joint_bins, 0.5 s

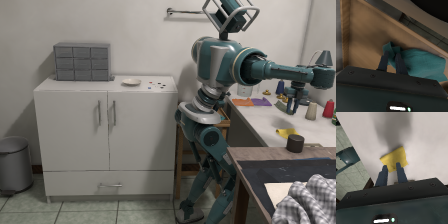R joints 96 65 -103 130 91 -83 -9, 331 -239 885, -6 2 -100, 95 -30 -7, 24. L joints 70 69 -128 113 -141 67 -112, 273 425 658, 2 41 -91, -4 -91 -41, 20. Torso joints 346. Base. Camera -842 -1400 1416, 36 87 -35, 93 -37 4

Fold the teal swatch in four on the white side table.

128 128 128 128 128 128 128 55 126 125 128 126 128 127 130 24 128 128 128 128
